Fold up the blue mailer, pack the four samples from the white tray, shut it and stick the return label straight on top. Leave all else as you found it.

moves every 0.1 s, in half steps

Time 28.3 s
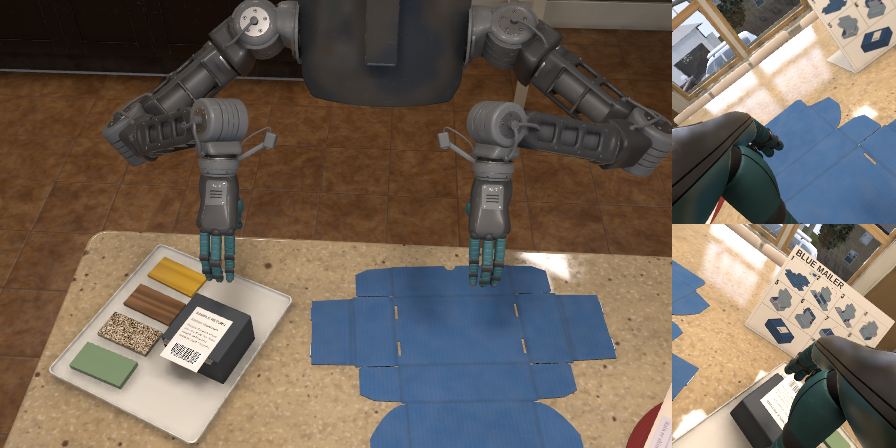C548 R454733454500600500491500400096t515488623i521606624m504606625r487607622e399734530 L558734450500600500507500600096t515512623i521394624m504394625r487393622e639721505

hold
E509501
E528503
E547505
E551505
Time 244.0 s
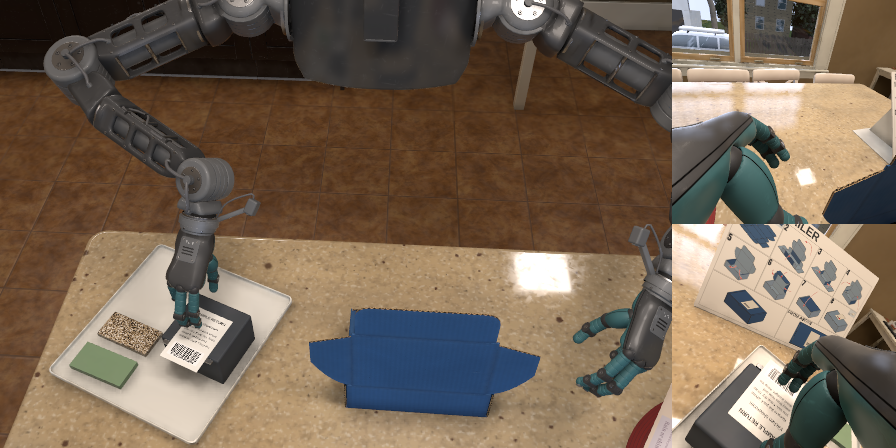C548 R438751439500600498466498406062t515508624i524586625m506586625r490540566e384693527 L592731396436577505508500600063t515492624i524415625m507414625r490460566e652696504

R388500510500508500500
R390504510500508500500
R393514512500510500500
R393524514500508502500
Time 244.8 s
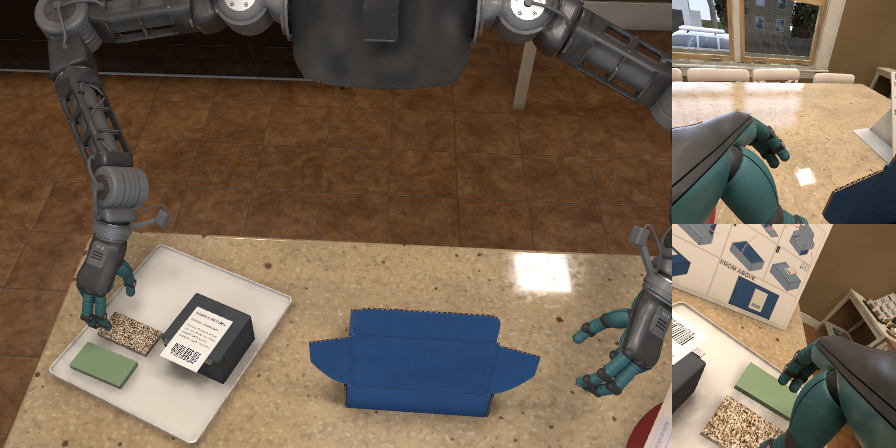C548 R400759443500600498457498410062t515508624i524586625m506586625r490540566e378680546 L591731396436577505508500600063t515492624i524415625m507414625r490460566e652696503

R500502500
hold
hold
R502530504
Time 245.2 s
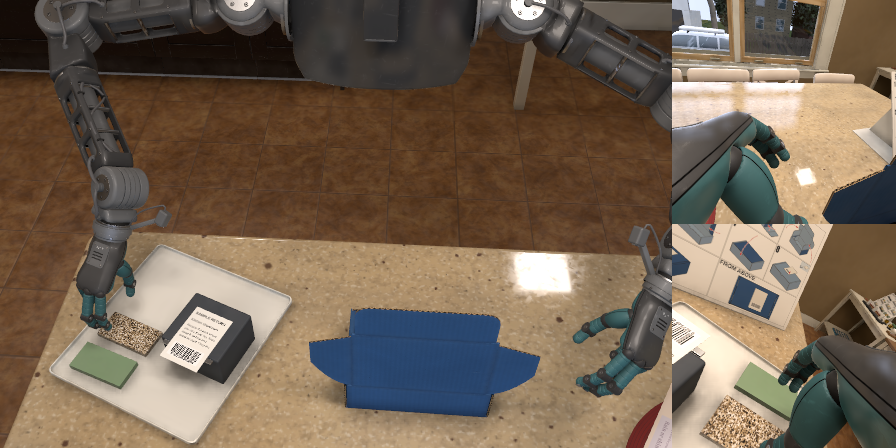C548 R400759443499600498457498410062t515508624i524586625m506586625r490540566e378680546 L592731396436577505508500600063t515492624i524415625m507414625r490460566e652696504

R507560505
R509576505
R506566503
R500556502
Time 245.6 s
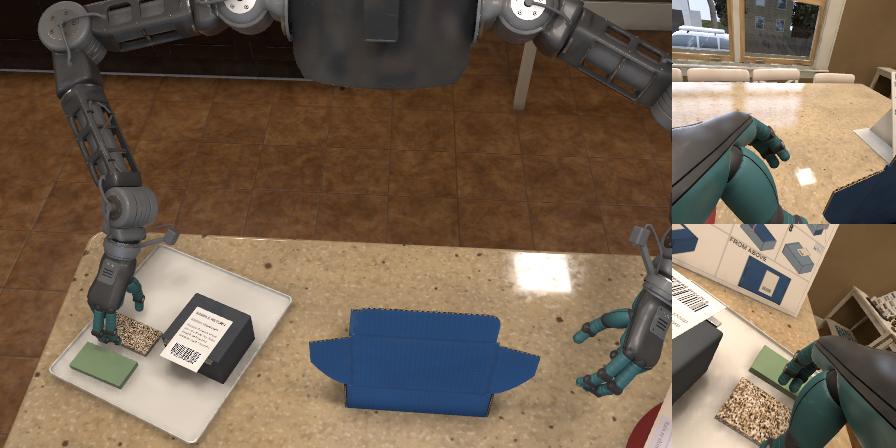C548 R401773444499600498457498410062t515508624i524586625m506586625r490540566e379685543 L592731396436577505508500600063t515492624i524415625m507414625r490460566e652696504

R500548502
R500538500
R500532500
R500518500
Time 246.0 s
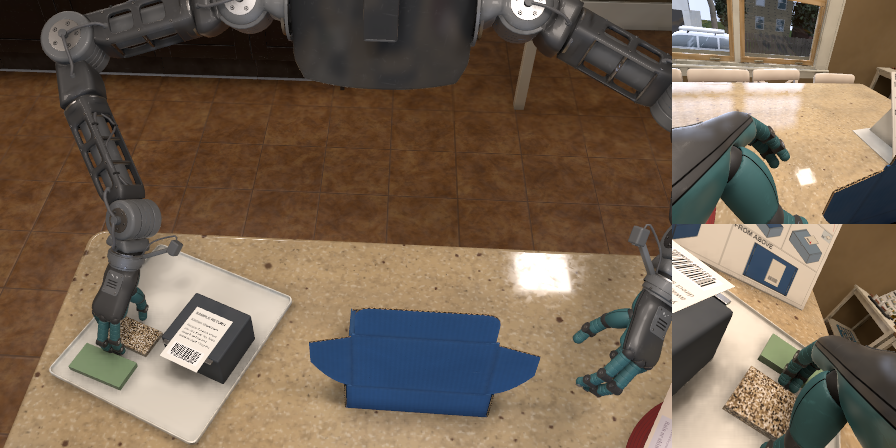C548 R401779444500600498457498410064t515506624i524586625m506585625r490540566e380688541 L591731396436577505508500600063t515492624i524415625m507414625r490460566e652696504

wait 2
Rt501504501
Rt500508501i500495500m500495500
Rt500507500
Rt500506500i500495500
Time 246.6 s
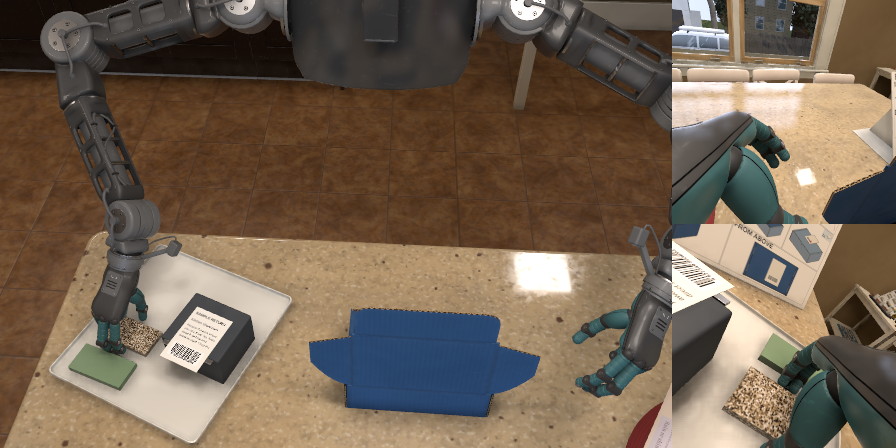C548 R401779444500600498457499410060t514507624i524582625m506582625r490540566e380688541 L591731396436577505508500600063t515492624i524415625m507414625r490460566e652696503

R500514504i500495500m500495500
hold
Ri500495500m500495500
Rt501502500i500495500m500501500
Ri500495500
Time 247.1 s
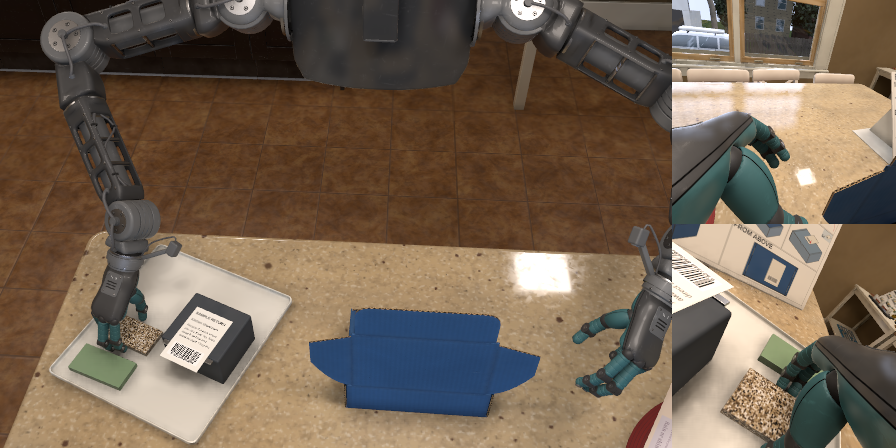C548 R401779443500600498457498410057t514506624i524578626m506578625r490540566e380689541 L591731396436577505508500600063t515492624i524415625m507414625r490460566e652696503

Ri500495500
Ri500494500
R503514508
Ri500494500
Ri500498499
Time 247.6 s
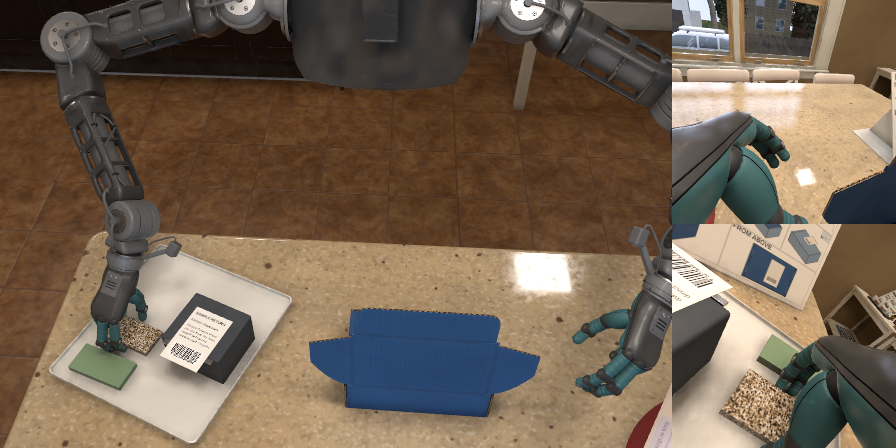C548 R401779443499600497457497410059t515504624i524576626m506580625r490540566e380689541 L591731396436577505508500600063t515492624i524415625m507414625r490460566e652696503

Rt500509501i499496499m500498500
Rt501515500i499493499m500495499r500500497
Rt501518500i499493499m500493499
Rr500500497
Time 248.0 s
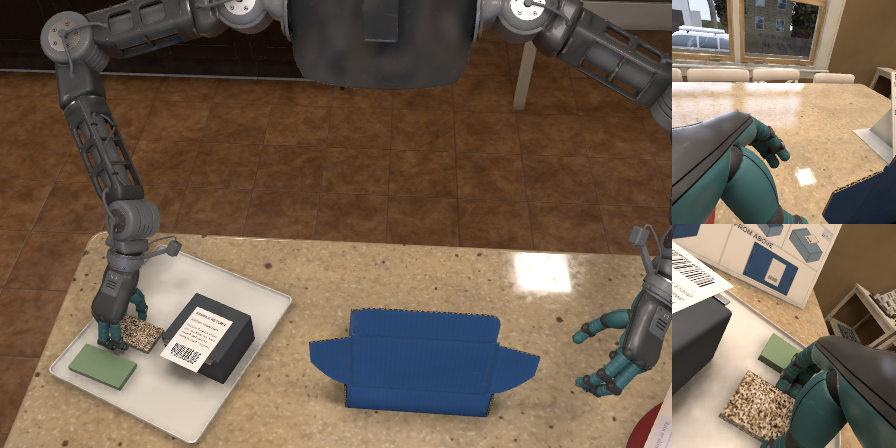C548 R401779444500600498457499410052t514508624i524574625m506575624r490540563e380688541 L591731396436577505508500600063t515492624i524415625m507414625r490460566e652696504

Rt501518499i499491499m500496500r500500497
hold
Rr500500497
hold
Rt502519498i499491498m500496499r500501497
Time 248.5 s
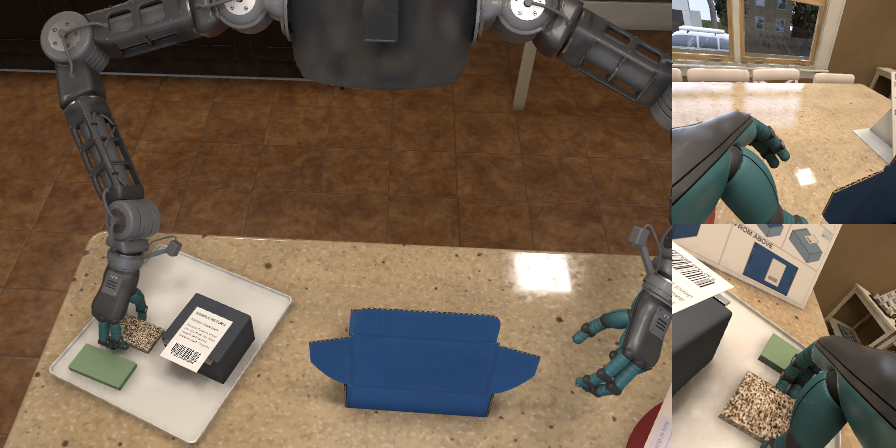C548 R401779444500600498457498410051t514508624i524573625m506574625r490540559e380688541 L591731396436577505508500600063t515492624i524415625m507414625r490460566e652696504

R500504504
R500486504
R500456502r500501499
R498420498
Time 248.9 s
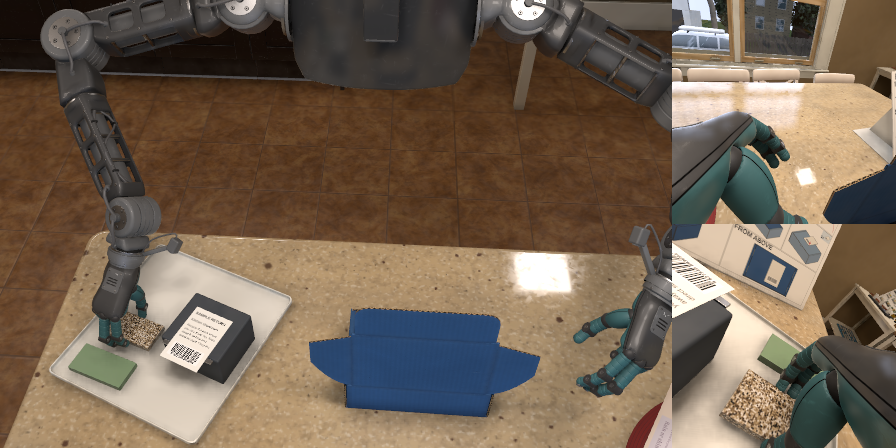C548 R402776445500600499457498410050t515509624i524574625m506575625r490541557e379687542 L592731396436577505508500600063t515492624i524415625m507414625r490460566e652696504

R498398496
R500394500500498500500t501517499i499489499m500495499r500501499
R514400499500496500500
R536412495500494500500
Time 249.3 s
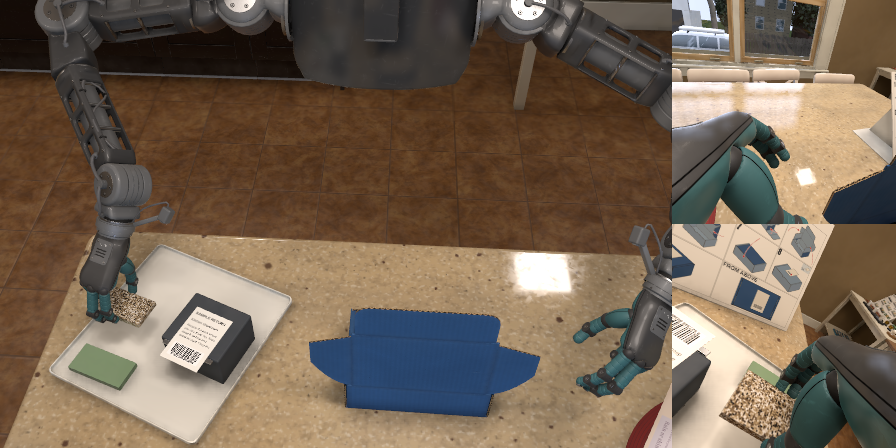C548 R402756444499600498457498410050t514509624i524574626m506575625r490543556e378679547 L592731396436577505508500600063t515492624i524415625m507414625r490460566e652696503

R568436492500494500500
R593468487500492500500
R611492488500492500500e507538447
R615502485500490500500e512544437
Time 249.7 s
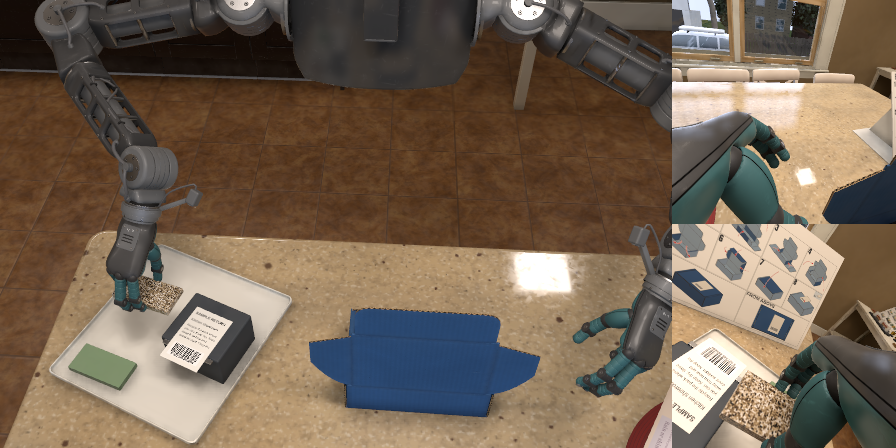C548 R419748442499600498462498408050t514509624i524574626m506575625r490543556e379682542 L592731396436577505508500600063t515492624i524415625m507414625r490460566e652696503

R615502485500490500500e518546430
R615506487502492500500e525552423
R615504487502492500500
R617504485500490500500
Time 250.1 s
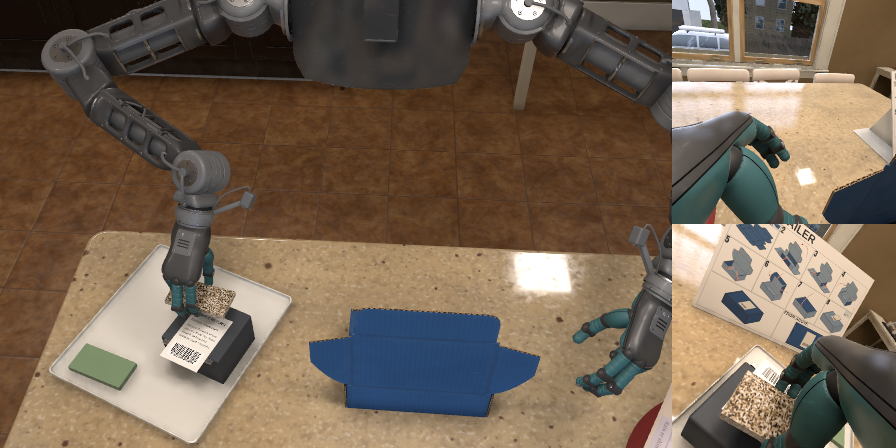C548 R442748440499600498468498405050t514509624i524574626m506575625r490543556e383692527 L592731396436577505508500600063t515492624i524415625m507414625r490460566e652696503

R615504485500490500500
R615504487500492500500
R615502487500492500500t503517498i499489497m499494498e559544420
R615504485500490500500e565538422
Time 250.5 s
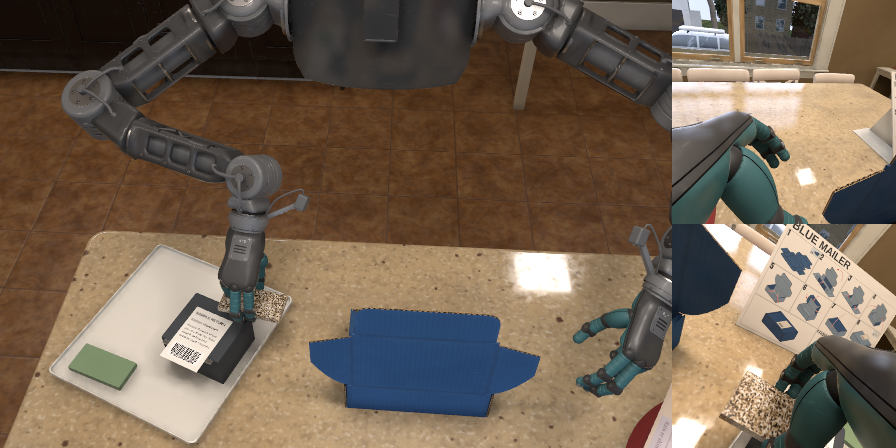C548 R465749437499600498474498404050t514509624i524574626m506575625r490543556e394703511 L592731396436577505508500600063t515492624i524415625m507414625r490460566e652696503

R615504485500490500500e571536425
R615504487500492498500e578532428
R615502487500492498500e582528432
R613502485500492500500e587524438
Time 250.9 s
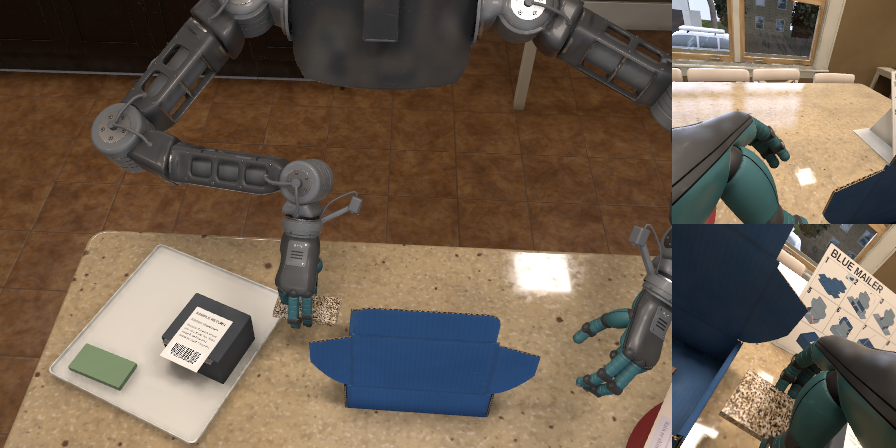C548 R489750435500600498479498402050t515509624i524574625m506574625r490543556e409709496 L592731396436577505508500600063t515492624i524415625m507414625r490460566e652696503

R613506483500490500500e589520443
R611508482498490500500t501517499m500495499e590514449
R606512478498492500500e590512455
R604512474500492498500e591510461
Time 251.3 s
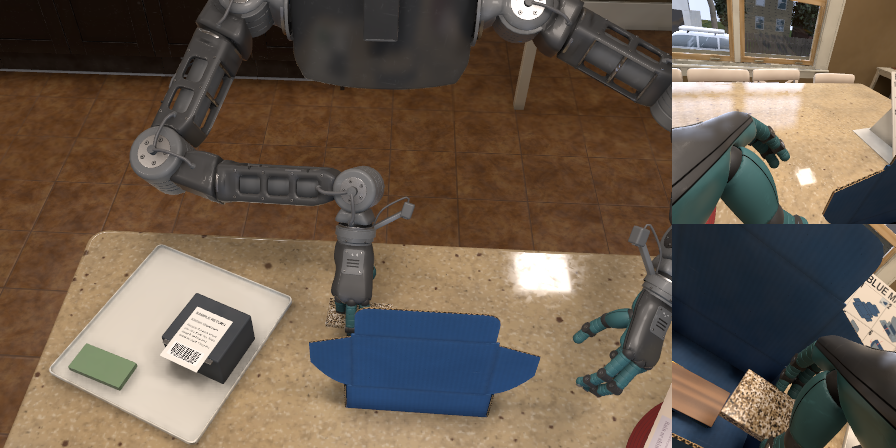C548 R511752431499600498486498401050t515509624i524574625m506575625r490543556e428712486 L592731396436577505508500600063t515492624i524415625m507414625r490460566e652696503

R602518472500492498500e589508468
R596524473500492498500e586506474
R580538476498494500500
R556558481498494500500
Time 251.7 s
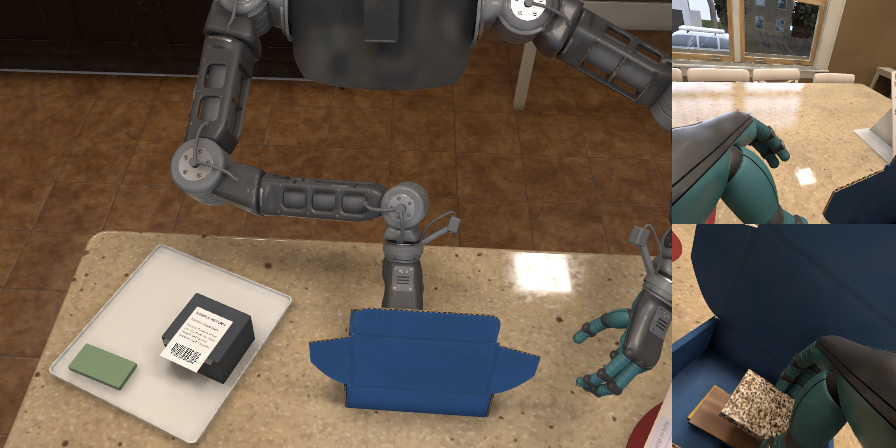C548 R530757426500600498491498400050t515509624i524574625m506575625r490543556e445714481 L592731396436577505508500600063t515492624i524415625m507414625r490460566e652696503

R531576489
R510586495
R502576498e509522515
R498558498t500517498i499490498e505514510
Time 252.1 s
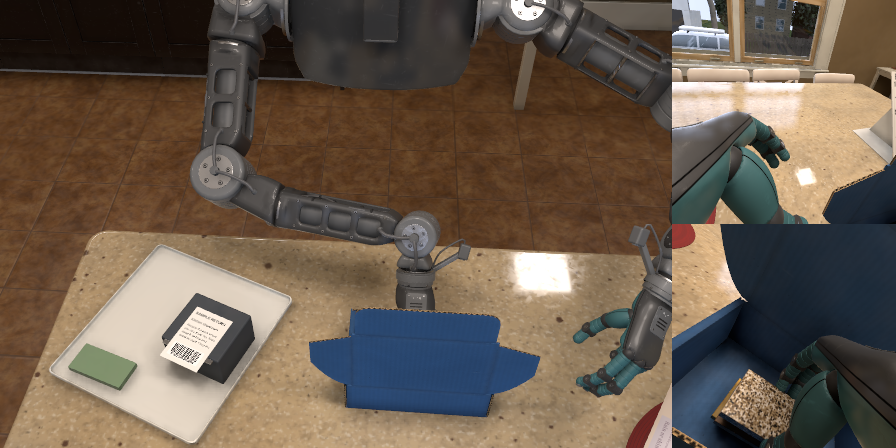C548 R534773424500600498492498400050t515509624i524574625m506575625r490543556e451719483 L592731396436577505508500600063t515492624i524415625m507414625r490460566e652696503

R500534498 L500500500
hold
hold
hold
R496512502t501509500i500495500m500498500
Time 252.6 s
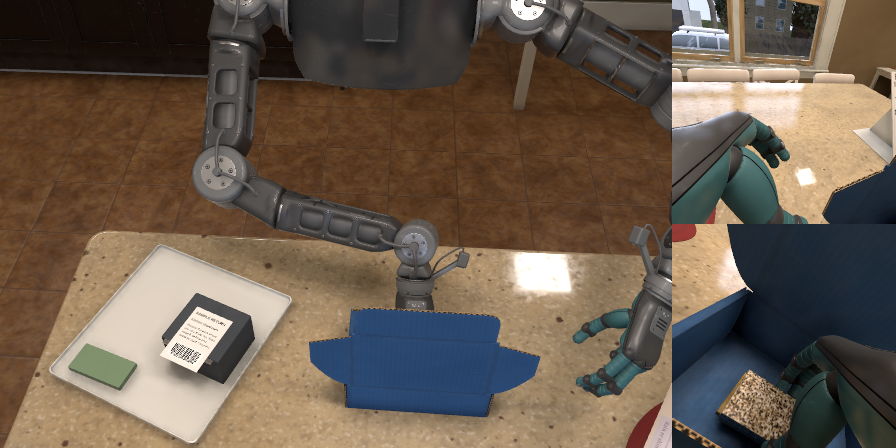C548 R534776424500600497492497400050t514508624i524573625m506574624r490543556e451720484 L592731396436577505508500600063t515492624i524415625m507414625r490460566e652696504

Rt501500500i500499500m500499500
Rt500498500i500502500m500502500
Rt500496500i500504500m500504500
Rt500495500i500511500m500510500r500499502
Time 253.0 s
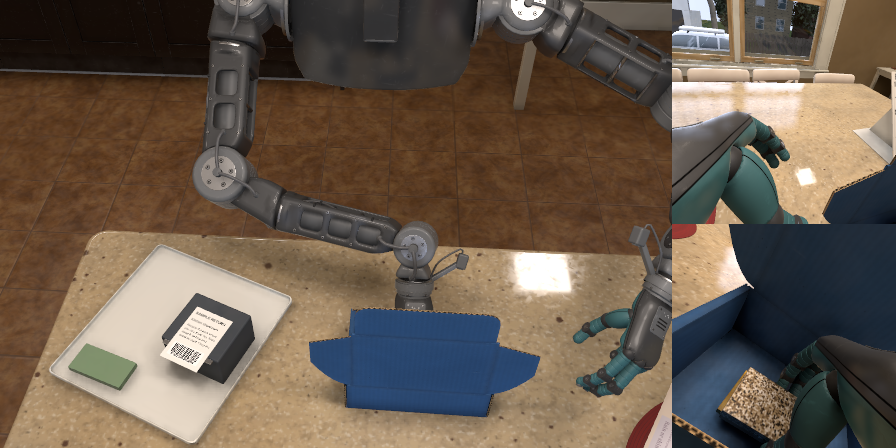C548 R534777424500600497492497400055t514506624i524576625m506576625r490543556e451720484 L592731396436577505508500600063t515492624i524415625m507414625r490460566e652696504

Rt500498500i500512499m500509500r500499505
Rt501503501i500507500r500499505
Rt501505500r500499506
Ri500499500r500499505
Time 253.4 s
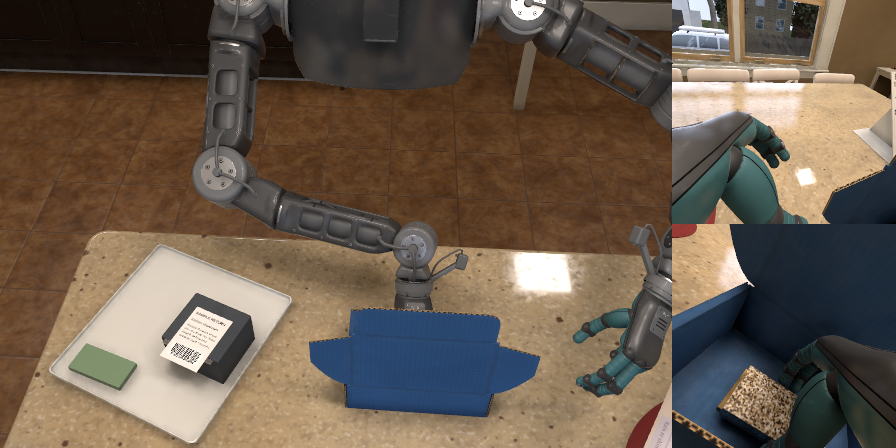C548 R534777424500600497492497400064t515506624i524586625m506585625r490541562e451720484 L592731396436577505508500600063t515492624i524415625m507414625r490460566e652696504

Rt500502500i500499500m500500501r500499504
hold
Rt500501500
hold
R500492500t500502500
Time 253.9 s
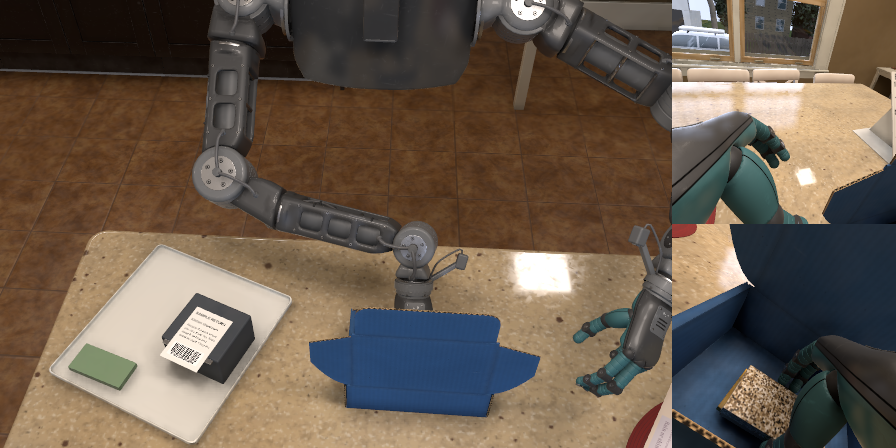C548 R534777424500600497492497400062t515508624i524585625m506585626r490540566e451720484 L592731396436577505508500600063t515492624i524415625m507414625r490460566e652696504

R500454500
R498414502
R481394508500502500500e472466483
R457404516502504500500t500499500e455466488
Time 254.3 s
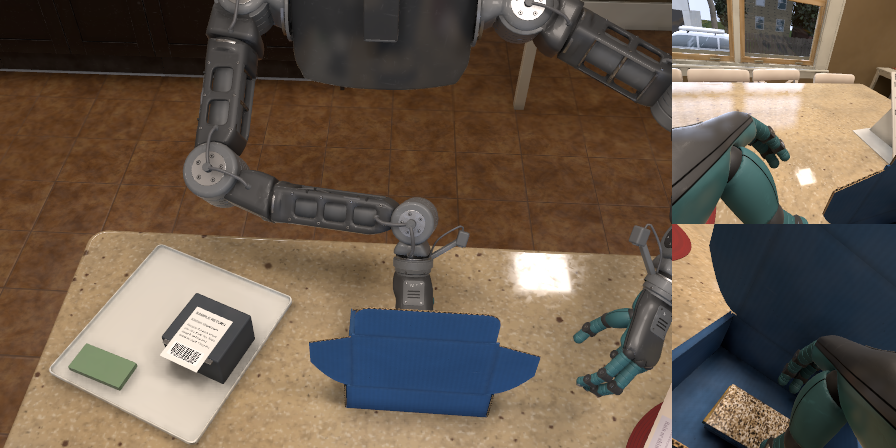C548 R532761425500600497491497400061t515509624i524585625m506585626r490540566e448716482 L592731396436577505508500600063t515492624i524415625m507414625r490460566e652696504

R426434523502506500500t500499500e430478503
R404466529502508502500e414492520
R390486528500510502500e405496533
R388492525500510500500e403492539
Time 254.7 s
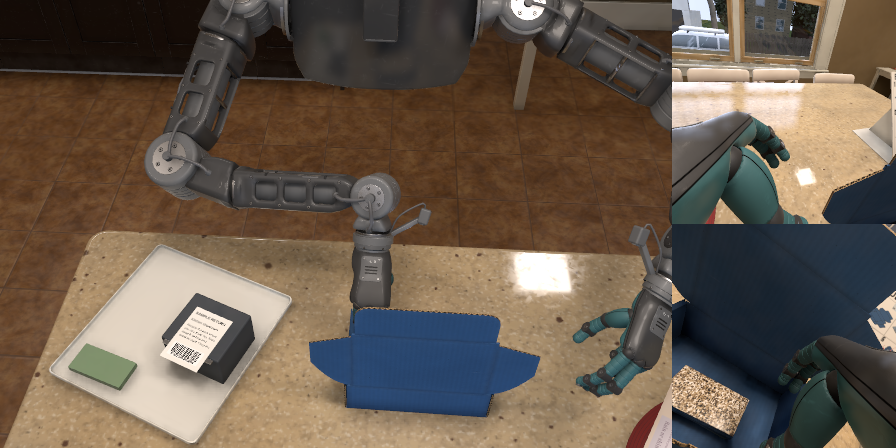C548 R513754430500600497486497401062t515508624i524585625m506585626r490540566e432713485 L592731396436577505508500600063t515492624i524415625m507414625r490460566e652696504

R385494515502510500500e404488545
R384496507502508500500e408484549
R383496499500508502500e414478550
R385498495500508502500e419476554
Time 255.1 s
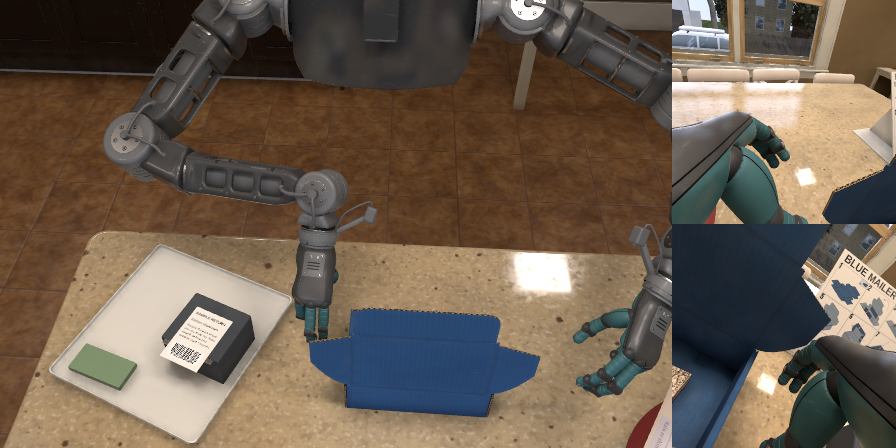C548 R489753431500600497480497402062t515508624i524585625m506585626r490540566e413710494 L592731396436577505508500600063t515492624i524415625m507414625r490460566e652696504

R385496493500508500500e425474557
R385496493500506500500e427470561
R383496493500506500500e433464560
R385496493502508500500
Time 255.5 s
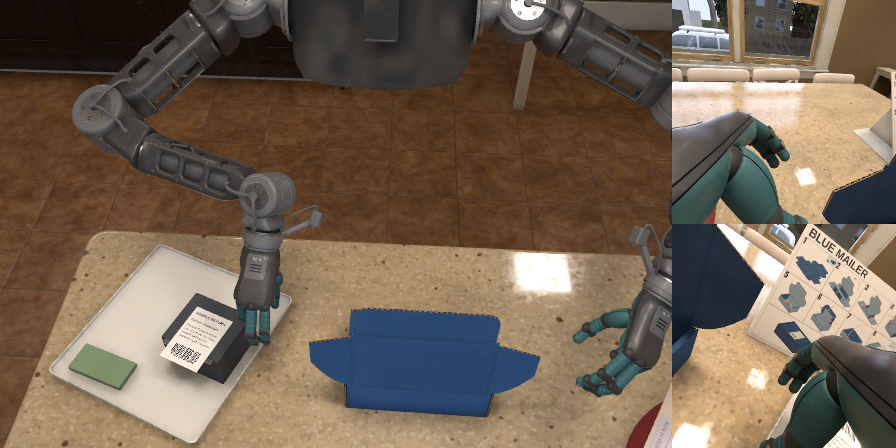C548 R466752430500600498475498403062t515508624i524585625m506585626r490540566e398704506 L592731396436577505508500600063t515492624i524415625m507414625r490460566e652696504

R385496491500508500500
R385498493500508500500
R383496493500508500500
R383496493500508500500
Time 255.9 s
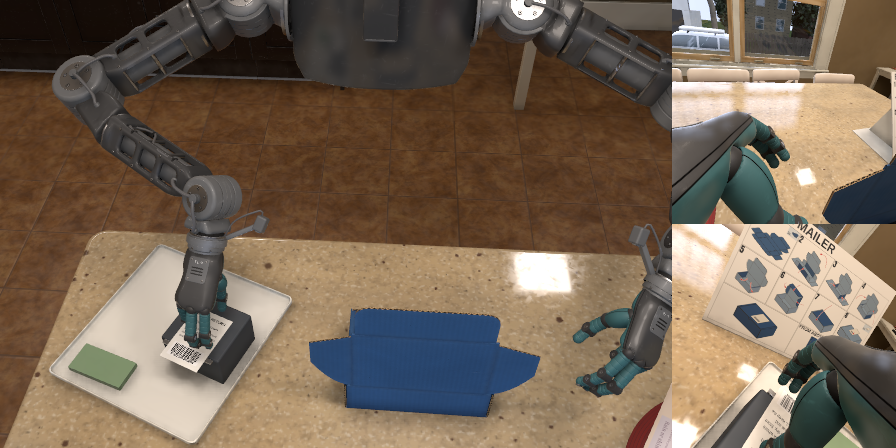C548 R443751428500600498470498405062t515508624i524585625m506585626r490540566e388697518 L592731396436577505508500600063t515492624i524415625m507414625r490460566e652696504

R385496493500506500500
R385498493500506500500
R385500493500508500500e478462542
R385502493500508500500
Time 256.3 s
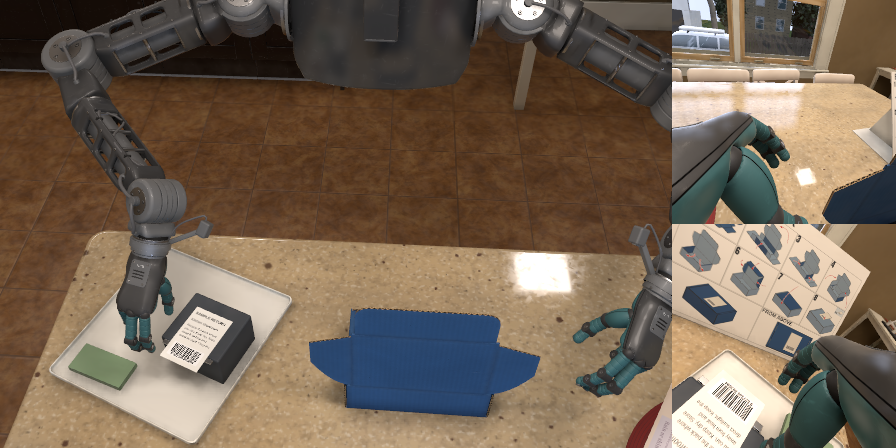C548 R420751427500600498466498406062t515508624i524585625m506585626r490540566e383690528 L592731396436577505508500600063t515492624i524415625m507414625r490460566e652696504

R385510497500508500500
R387524499500506500500
R392538502500506502500
R402542501498506502500
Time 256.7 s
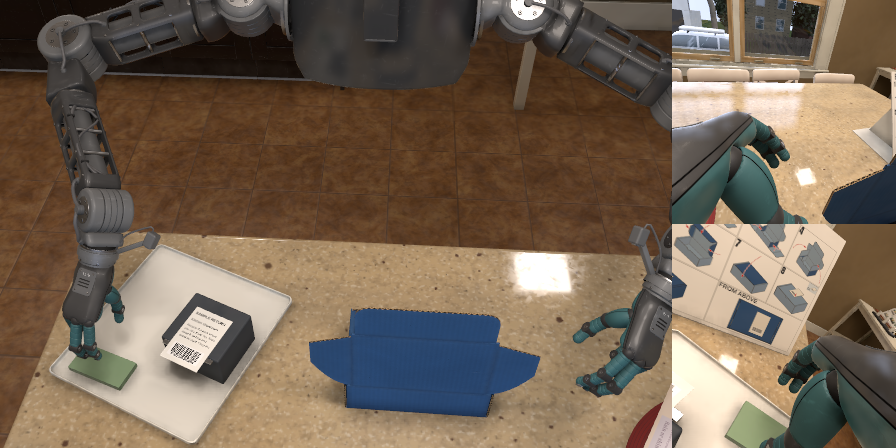C548 R397756426499600498462498408062t515508624i524585625m506585626r490540566e380687534 L592731396436577505508500600063t515492624i524415625m507414625r490460566e652696504

R438532502498506500500
R474514500
R498502500500500500500
hold
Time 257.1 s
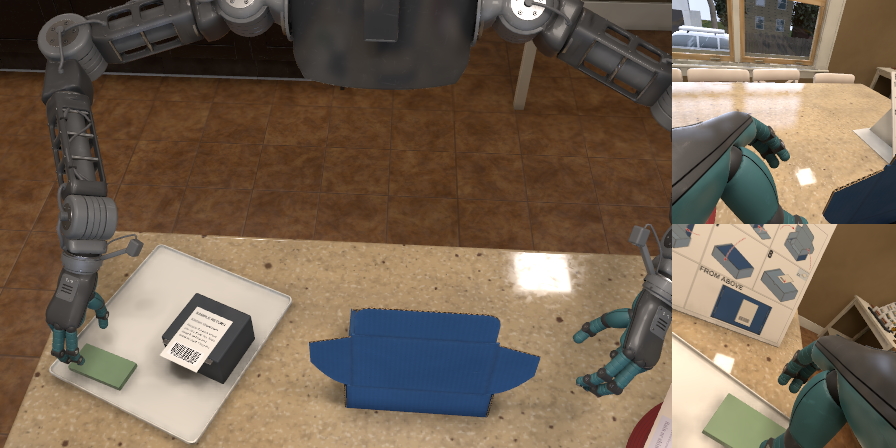C548 R392759426500600498460498408062t515508624i524585625m506585626r490540566e380687535 L592731396436577505508500600063t515492624i524415625m507414625r490460566e652696504

hold
hold
R504530502
R504560502
R506576503
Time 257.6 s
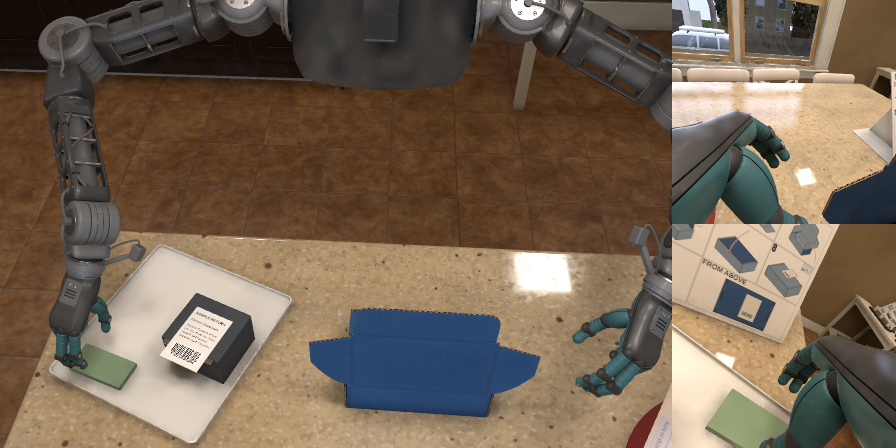C548 R392764427499600498460498408062t515508624i524585625m506585626r490540566e381689534 L591731396436577505508500600063t515492624i524415625m507414625r490460566e652696504

R504566504
R502556502
R500548500
R500540500
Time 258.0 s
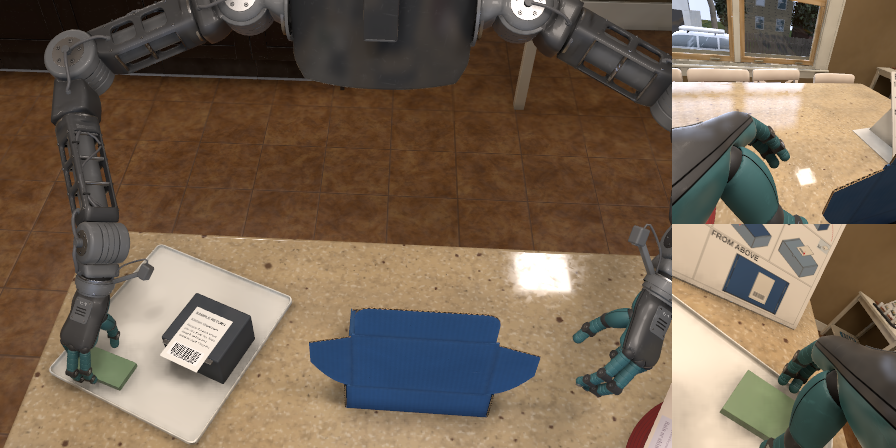C548 R393776427499600498460498408062t515508624i524585625m506585626r490540566e382694532 L592731396436577505508500600063t515492624i524415625m507414625r490460566e652696504

R500532500
R500518500
Rt500502500
Rm501501500
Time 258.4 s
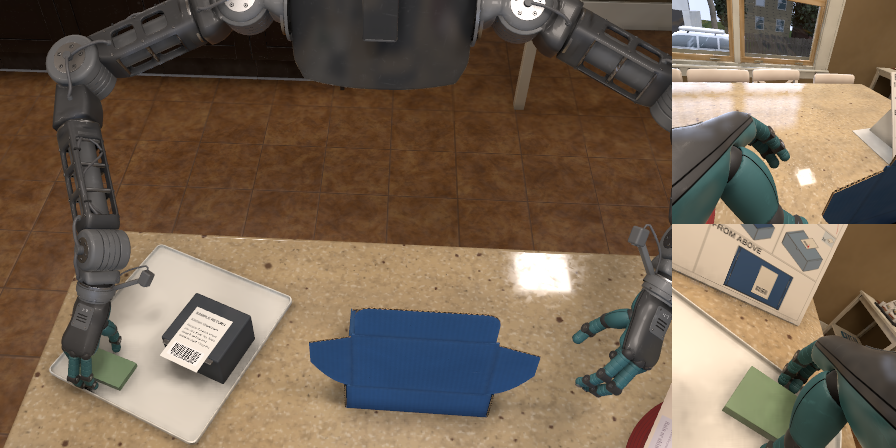C548 R393779426500600498460498408064t515506624i524585625m506584625r490540566e383695531 L591731396436577505508500600063t515492624i524415625m507414625r490460566e652696504

Rt501504501
hold
R503514506t500507500i500495500m500495500
Rt500506500
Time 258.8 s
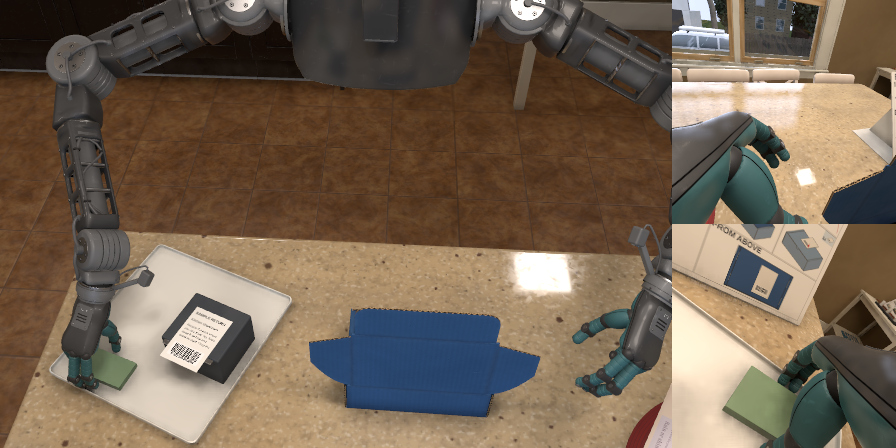C548 R393779426500600498460498408062t515506624i524583625m507583625r490540566e383695531 L591731396436577505508500600063t515492624i524415625m507414625r490460566e652696504

Ri500495500
Ri500495500m500495500
Ri500495500m500495500
Ri500495500m500495500
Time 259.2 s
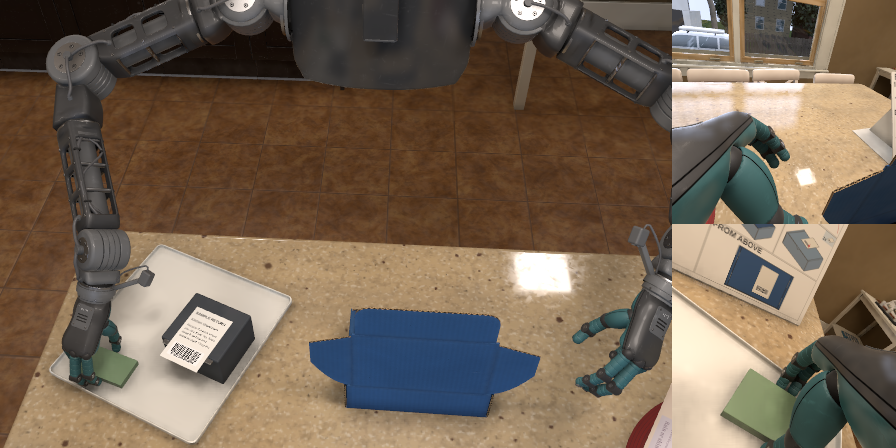C548 R393779426500600498460498408056t514506624i524577625m506578625r490540566e383695531 L591731396436577505508500600063t515492624i524415625m507414625r490460566e652696504

Rt501506500i500495500m500495500
Ri500495500m500495500
Rt501507500i500495500m500496500
Rt501502500i500494500m500501500
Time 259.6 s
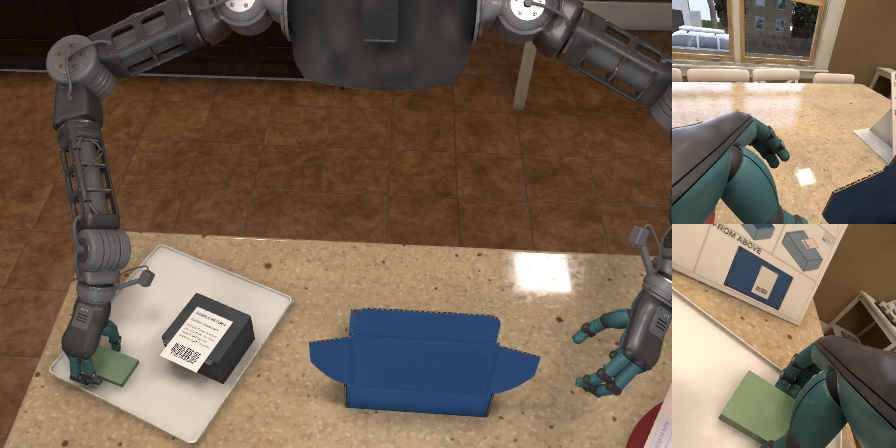C548 R393779426500600498460498408053t515506624i524574626m506574625r490540566e383695531 L591731396436577505508500600063t515492624i524415625m507414625r490460566e652696504

Rt501503500i500499499m499500500
Rt501509500i499497499m500497499
Rt501515500i499495499m500494499r500500497
Rt501519500i499493499m500493499
Rr500500497
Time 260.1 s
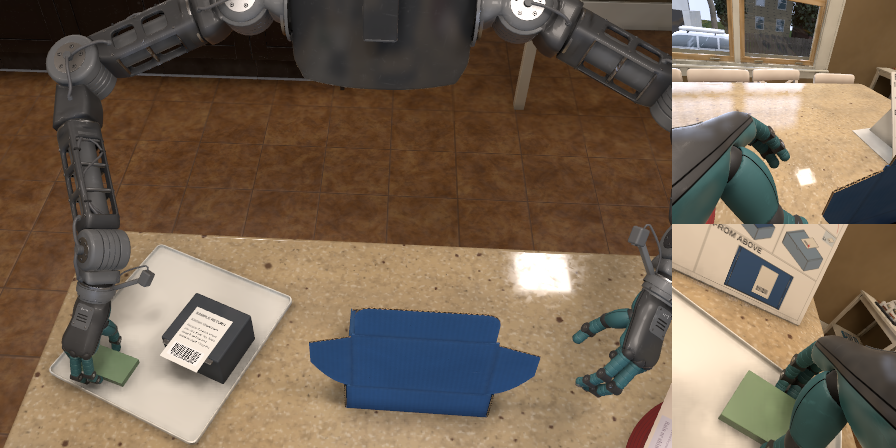C548 R393779426500600498460498408051t515507624i524572625m506573625r490540563e383695531 L591731396436577505508500600063t515492624i524415625m507414625r490460566e652696504

Rt501519499i499492499r500500497
Rm500494498
Rr500500497
hold
R501512506r500501497
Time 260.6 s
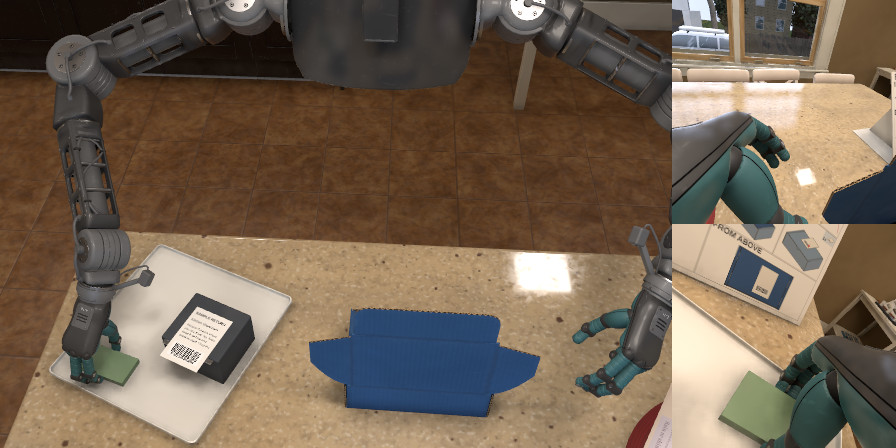C548 R393779426500600498460498408050t514507624i524572625m506572625r490540559e383695531 L591731396436577505508500600063t515492624i524415625m507414625r490460566e652696504

R501496506
R500476504
R500440502498498502500r500501499
R498410498
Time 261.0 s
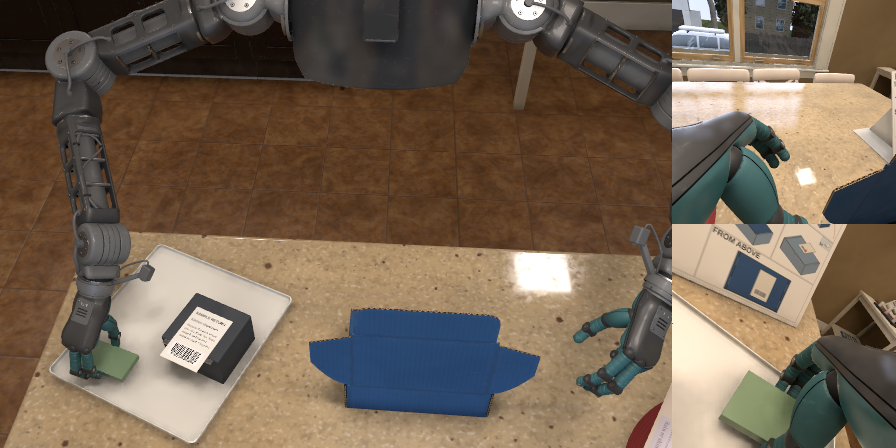C548 R393774427499600498461498408050t514508624i524573626m506573625r490542557e382693533 L592731396436577505508500600063t515492624i524415625m507414625r490460566e652696504

R498398498500498500500
R504402500r500501499
R522406500500496500500
R544418502500496500500
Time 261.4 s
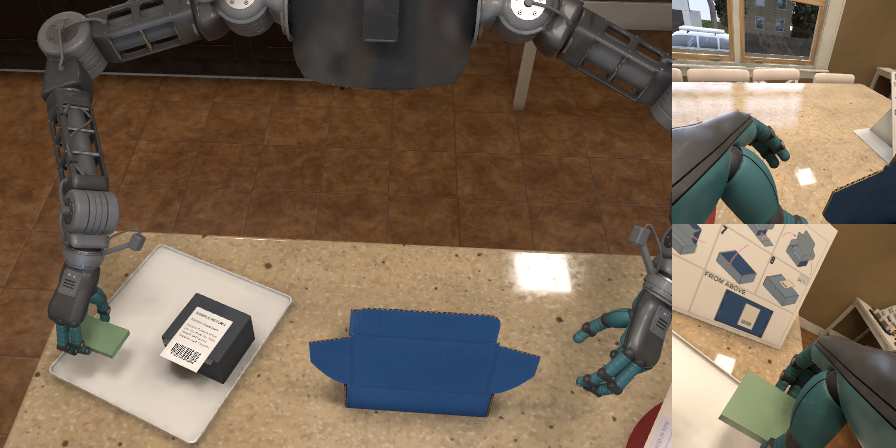C548 R394754427499600498462497408050t514508624i524573626m506573625r490543556e380686537 L592731396436577505508500600063t515492624i524415625m507414625r490460566e652696504

R575448503500494500500e499488492
R599478503500494500500
R613498503502492500500
R615504505502492498500
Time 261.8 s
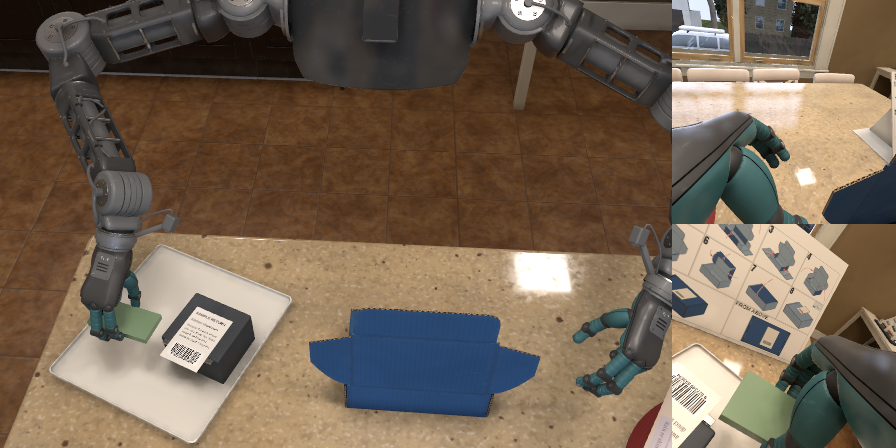C548 R412747428499600498466497406050t514508624i524573626m506573625r490543556e380686533 L592731396436577505508500600063t515492624i524415625m507414625r490460566e652696504

R613504505500492498500
R613504505500494500500
R615504505500494500500
R615504503500492500500e529532443
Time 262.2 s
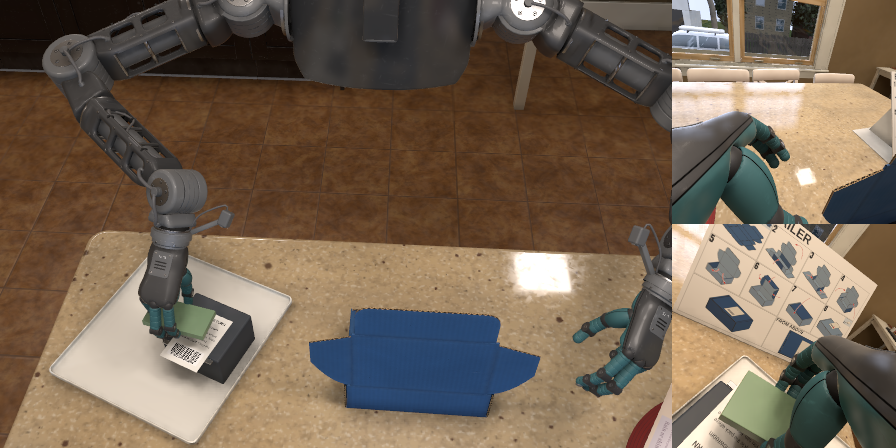C548 R435748429500600498470498405050t514508624i524573626m506573625r490543556e384693525 L592731396436577505508500600063t515492624i524415625m507414625r490460566e652696504

R613504503500492500500e533532441
R613502503500492500500e538534438
R613504505502494500500e542538438
R613504505502494500500e550536435
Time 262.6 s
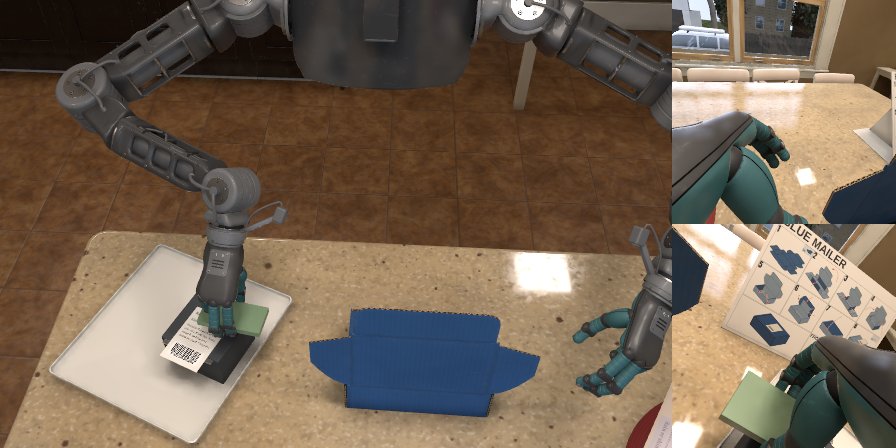C548 R457749430500600498475498403050t514508624i524573626m506573625r490543556e392699513 L592731396436577505508500600063t515492624i524415625m507414625r490460566e652696504

R613504505500492500500e556536436
R613504505500492500500e562534438
R613504505500492500500e568532437
R613504503500494500500e573528439
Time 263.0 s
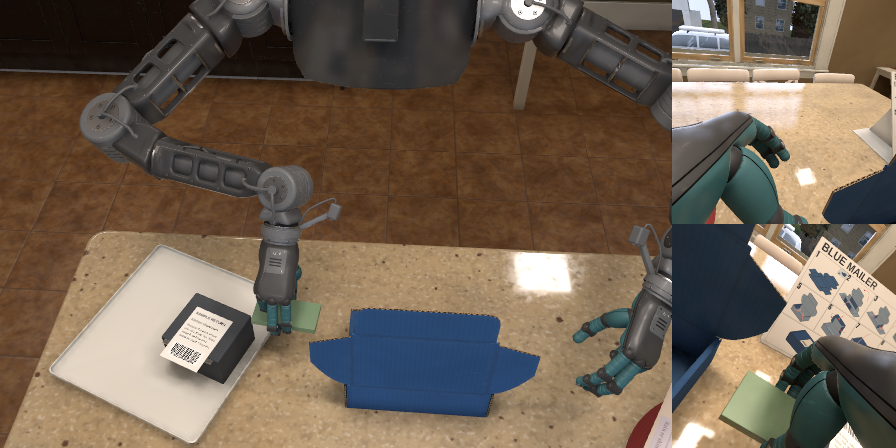C548 R480750431500600498480498402050t514508624i524573626m506573625r490543556e404706500 L592731396436577505508500600063t515492624i524415625m507414625r490460566e652696504

R613504503500494500500e577526443
R613504501500494500500e581522446
R610508498500492500500e586520450
R608510492500492500500e586516456
